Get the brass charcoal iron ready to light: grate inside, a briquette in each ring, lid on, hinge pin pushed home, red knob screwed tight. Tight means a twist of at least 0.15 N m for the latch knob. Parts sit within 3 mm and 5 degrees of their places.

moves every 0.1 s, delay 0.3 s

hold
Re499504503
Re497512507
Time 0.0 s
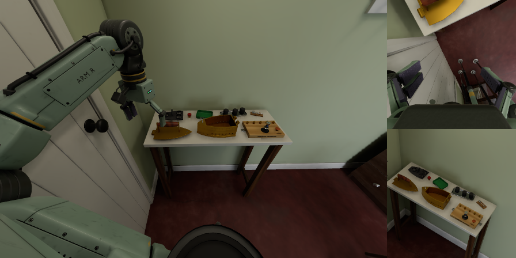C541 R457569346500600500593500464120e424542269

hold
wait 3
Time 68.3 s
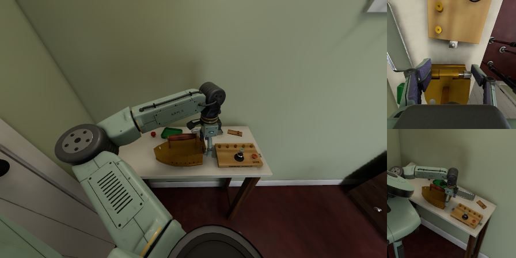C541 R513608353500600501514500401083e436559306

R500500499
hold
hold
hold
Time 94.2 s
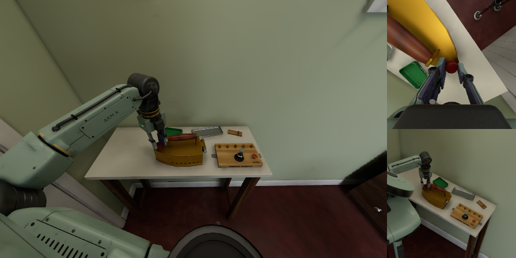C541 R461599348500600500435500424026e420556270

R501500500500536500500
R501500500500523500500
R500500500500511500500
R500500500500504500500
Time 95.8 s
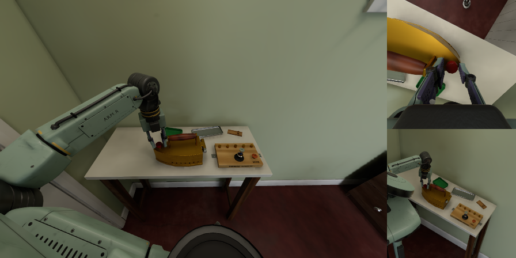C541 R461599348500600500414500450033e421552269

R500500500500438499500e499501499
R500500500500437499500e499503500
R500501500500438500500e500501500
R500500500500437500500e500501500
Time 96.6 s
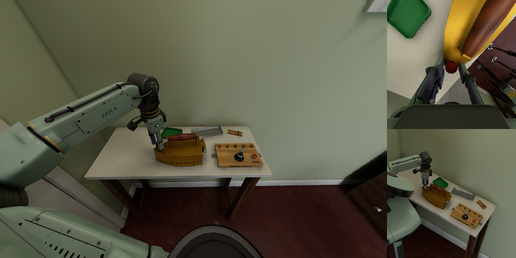C541 R461599348500600500567500426033e422546267

R500500500500495500500
R500500499500510500500
R500500500500527500500
R500500500500540500500
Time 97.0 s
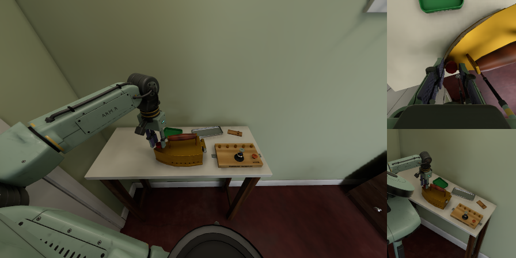C541 R461599348500600500596500471032e422546267

R500500500500550500500e495518505
R500500500500557500500e496517505
R500500500500559500500e497514504
R500500500500560500500e499503500
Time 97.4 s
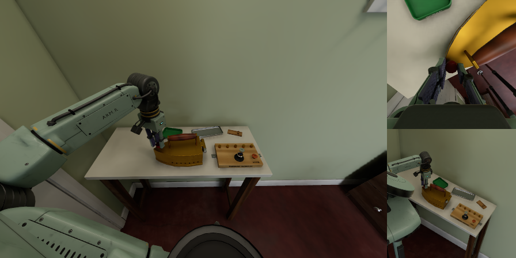C541 R461599348500600500586500449026e421551268

R500500500500558499500e499502499
R500500500500553499500e500499499
R501500500500545500500e501496499
R501500500501537500500e500498498
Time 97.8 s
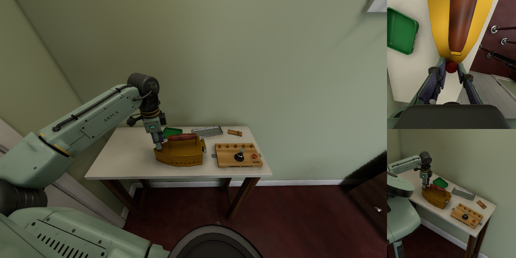C541 R461599348500600500515500401025e420555270

R501500500500534500500
R500500500500533500500e499507503
R501500500500534500500e501496499
R501500500500533500500e501493497
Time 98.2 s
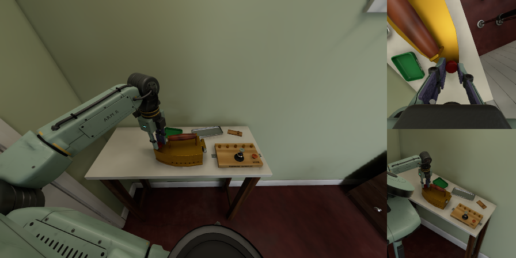C541 R461599348500600500451500413025e420555270

R500500500500527500500
R500500500500520499500
R500500500500511499500
hold
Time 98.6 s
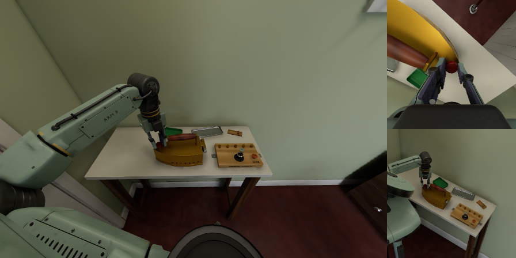C541 R461599348500600500418500443026e420554270

hold
R500500500500501500510
hold
hold
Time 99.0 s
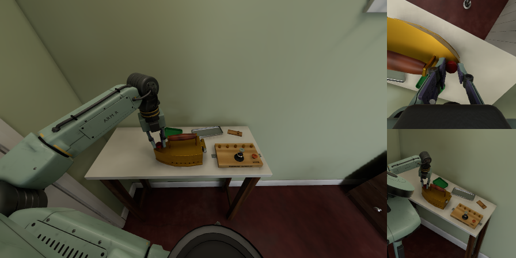C541 R461599348500600500409500459025e420556270

hold
hold
hold
R500495500
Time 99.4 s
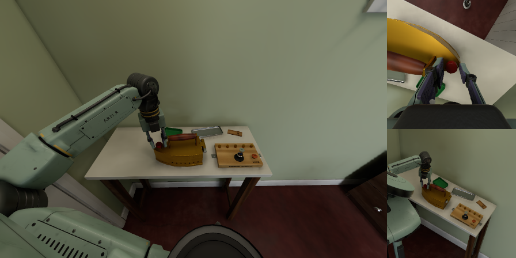C541 R461599348500600500409500459036e420556270

R500487500
R500475499e504485500
R501464496e506479498
R500455488e506477492
R500453479500500500524e504480486
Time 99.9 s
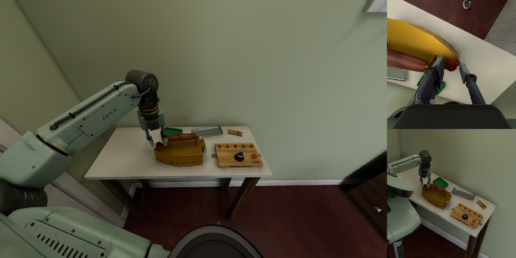C541 R461596348500600500409500459036e420555270

R499459471e502483479
R500466467e501486476
R500478472e501491479
R500485479
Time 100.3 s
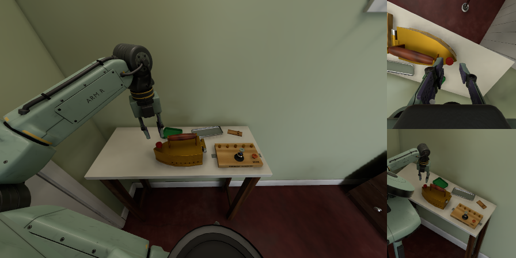C541 R461580344500600500409500459036e422547267

R500492487
R500496494
R500499498
hold
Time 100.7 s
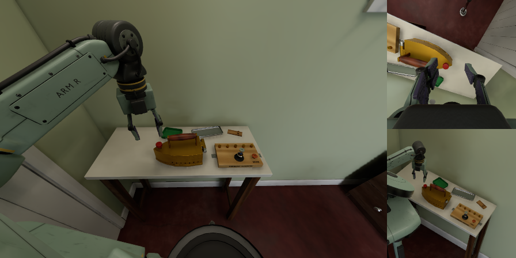C541 R461569332500600501409500459060e422543258

hold
hold
hold
hold
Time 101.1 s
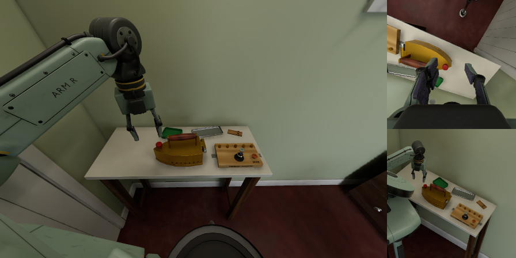C541 R461568331500600500409500459060e422543257

hold
hold
hold
hold
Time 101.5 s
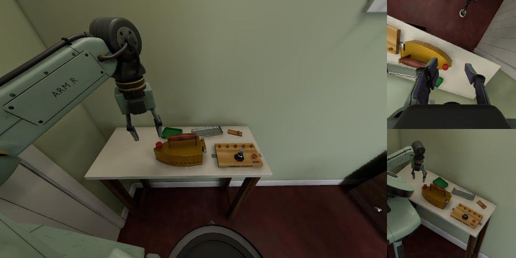C541 R461568331500600500409500459060e422543257

done
